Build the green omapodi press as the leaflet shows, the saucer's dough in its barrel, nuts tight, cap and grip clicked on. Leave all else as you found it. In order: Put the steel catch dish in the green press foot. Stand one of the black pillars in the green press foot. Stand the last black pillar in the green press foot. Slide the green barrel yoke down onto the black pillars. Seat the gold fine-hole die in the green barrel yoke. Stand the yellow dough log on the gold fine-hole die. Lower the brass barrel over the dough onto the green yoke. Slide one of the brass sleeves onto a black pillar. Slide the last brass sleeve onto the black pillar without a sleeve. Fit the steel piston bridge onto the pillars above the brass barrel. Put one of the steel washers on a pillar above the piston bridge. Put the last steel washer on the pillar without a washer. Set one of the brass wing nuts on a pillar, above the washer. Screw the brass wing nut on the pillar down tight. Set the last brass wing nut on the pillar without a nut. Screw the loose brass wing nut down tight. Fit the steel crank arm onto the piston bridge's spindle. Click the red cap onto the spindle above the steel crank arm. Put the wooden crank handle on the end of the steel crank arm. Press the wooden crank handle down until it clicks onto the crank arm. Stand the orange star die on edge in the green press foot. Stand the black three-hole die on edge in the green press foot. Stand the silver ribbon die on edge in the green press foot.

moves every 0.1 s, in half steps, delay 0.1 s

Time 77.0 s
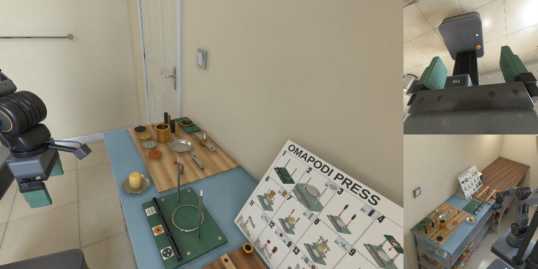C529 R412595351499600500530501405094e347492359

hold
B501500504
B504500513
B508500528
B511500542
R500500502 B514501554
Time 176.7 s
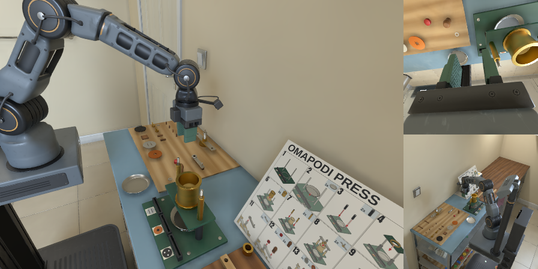C529 R492586405500600499550500413038e413504400

R529542614
R528544616502498498500
R529544614504498498500
R529544614504500496500
R530544616
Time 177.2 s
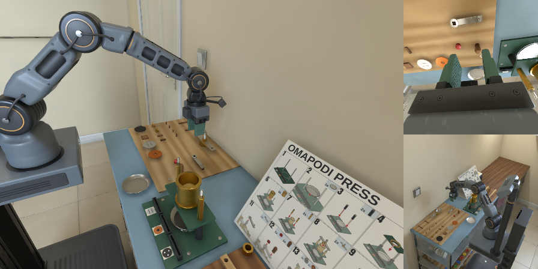C529 R499597434502600501552500414038e422513412

R528544616502502496500
R530544616504502498500
R530542616504504498500
R527542608504504498500
R521540584504504498500
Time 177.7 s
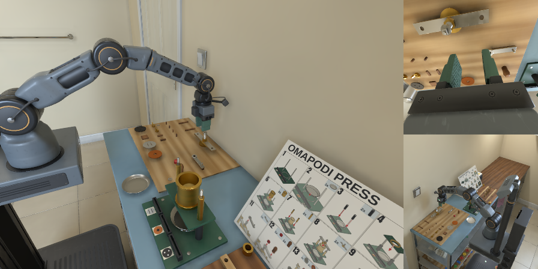C529 R506608464504600502550500413038e430531427

R514536557
R509522527502502498500
hold
hold
R500500498
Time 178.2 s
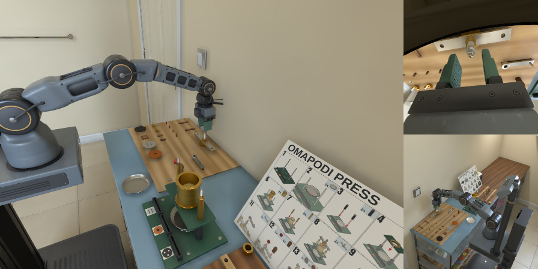C529 R508614474505600503548500412038e433544434

R500504500
R502522500
R504542502
R504556502
R504554502
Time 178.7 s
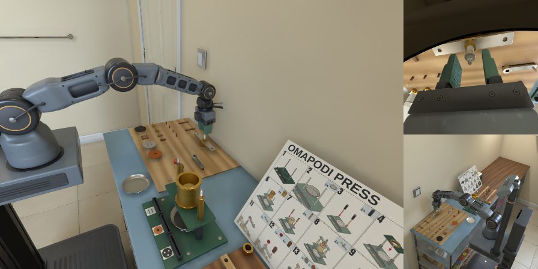C529 R509619474505600503548501412038e434546434

R502552502
R502548502500500500474
R502530500
hold
R500498500
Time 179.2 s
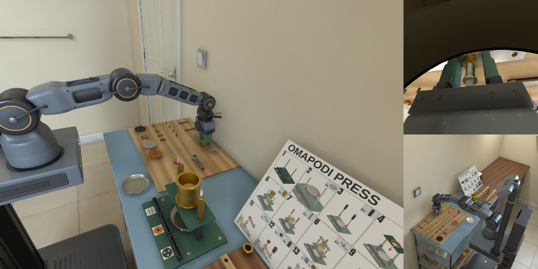C529 R509630475505600503548500412038e436555435

hold
hold
hold
hold
R500494498
R500470496
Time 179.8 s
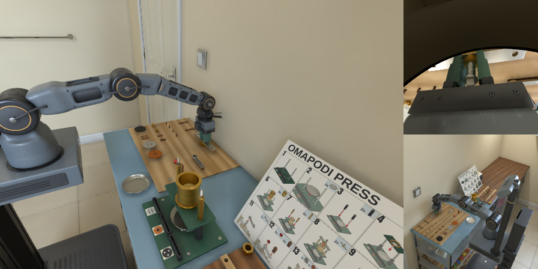C529 R509630475505600503548501412022e436555435

R501442488
R496426456500498500500
R488430419500496500500
R485438395
R485444387500498500500
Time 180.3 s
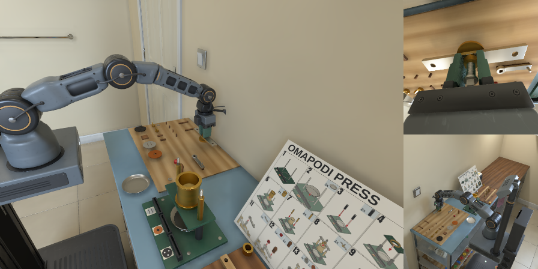C529 R508620469505600503549500413022e434540430

R484450385
R482450383500496502500
R482450383
R484450385
R484450385498500500500
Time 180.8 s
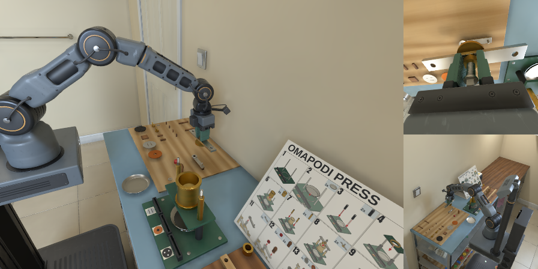C529 R504606436504600504551502414022e428521415

R484448385
R484450385500502500500
R484450385
R484450383500502500500
R484448385498502500500
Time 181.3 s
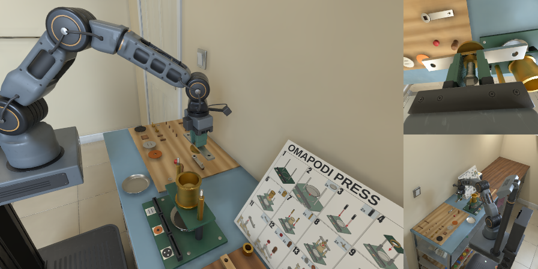C529 R501593407505600505551502414022e421511401

R484450385498504500500
R484452385
R484458385500502500500
R485468391500502500500
R490502425
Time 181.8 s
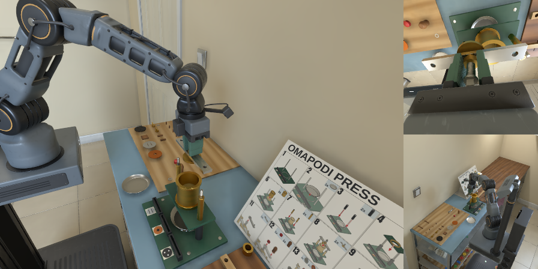C529 R497582377505600504549501413022e415507390

R496532464
R499532492
R500512498
hold
hold
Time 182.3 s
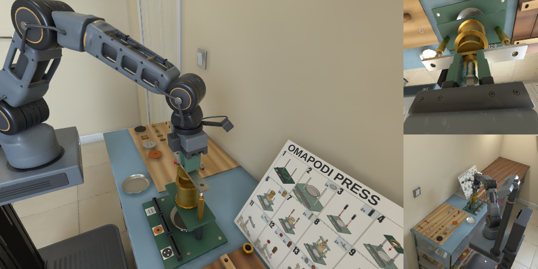C529 R496586367505600504548501412022e416508386

hold
hold
R498496502
hold
hold
hold
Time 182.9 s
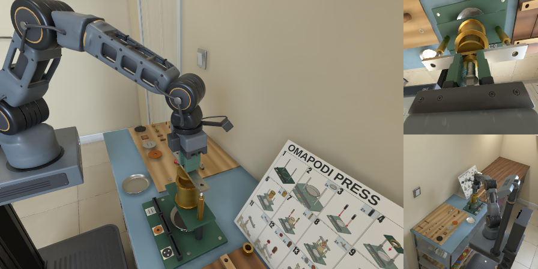C529 R496586367505600504548501412022e416508386

hold
R500500500
R500504502
R500508502498500500500
R500508500
R498508500
R498508498
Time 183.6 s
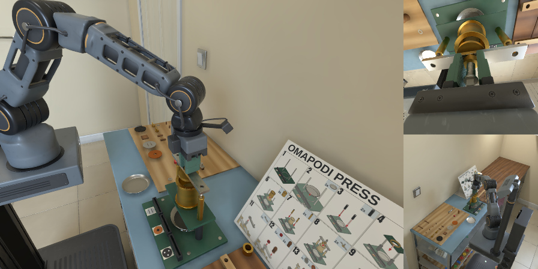C529 R496588367505600503548501412022e417509386

R500508500
R500508500
R500508500
R500508500
R500508500
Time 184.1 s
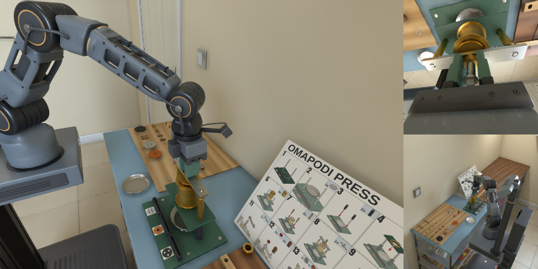C529 R496591367505600503548501412022e418510385

R498508500
R498508500
R500508500
R500504500
hold
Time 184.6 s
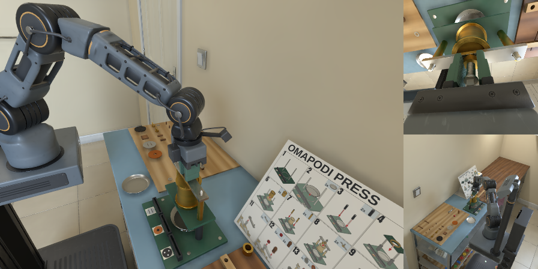C529 R496594367505600503548501412022e418510385

hold
R500500500500500500512
hold
hold
R498500500
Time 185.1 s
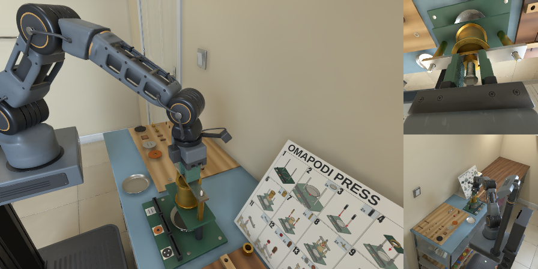C529 R496594367505600503548501412028e419511385

hold
hold
R500482500
R500450500
R500414500
R500386502
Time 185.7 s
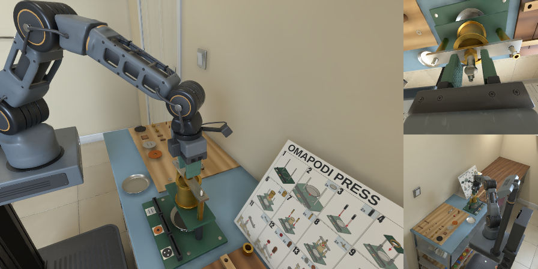C529 R496587367505600503548501412034e417509386

R492392519500494500494
R477428551498486502500
R466484578498480504500
R461542590498476504500
R461582590498474504500
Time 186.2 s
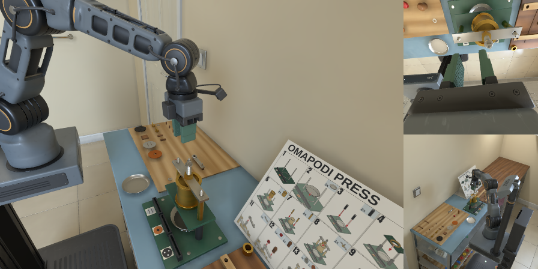C529 R490571378503600503557500418028e409502391

R461594588498474504500
R460594586498472502500
R460594584498472502500
R464600578498474502500
R471608567500478502500
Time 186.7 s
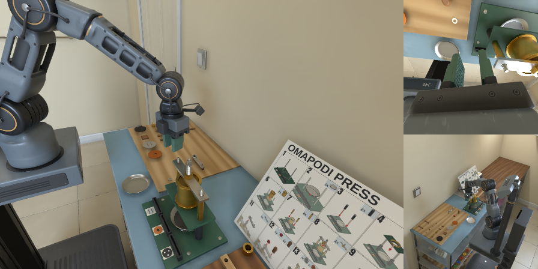C529 R480595400500600501575500434028e407501399

R479616548500484502500
R485624530500490502500
R493614515
R497592506
R498560502
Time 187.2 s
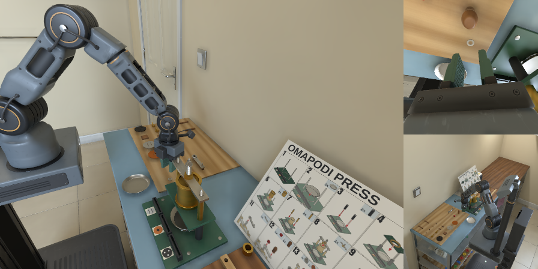C529 R475625410498600500582501442028e420510404

R500524500
hold
hold
R500500500
R500508500
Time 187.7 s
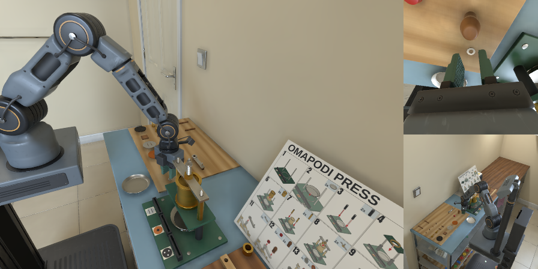C529 R475630410499600500582501442028e424514404

R500520500
R500528500
R500530500
R500524500
hold
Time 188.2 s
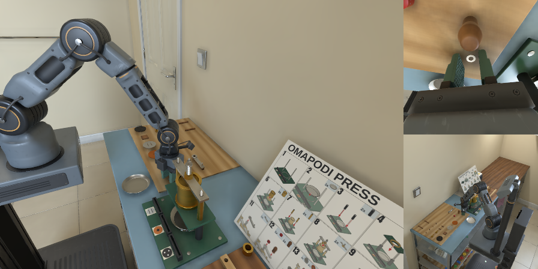C529 R475636410499600500582501442028e426517405

hold
hold
R500500500500498500479
hold
hold
hold
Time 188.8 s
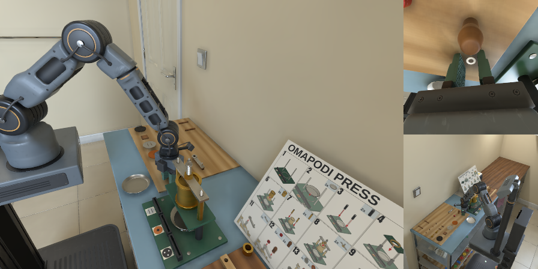C529 R475637410499600500582501443020e427518405

hold
hold
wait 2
R500472500
R502438500
R502404500
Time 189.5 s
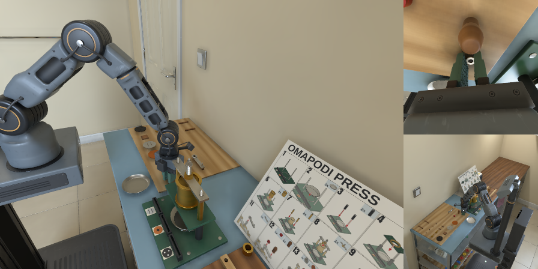C529 R475635410499600500582501443014e426517405

R502388498500502500500
R505382487500504500500
R511384473500508500500
R523392451500514500500
R532402435500518502500
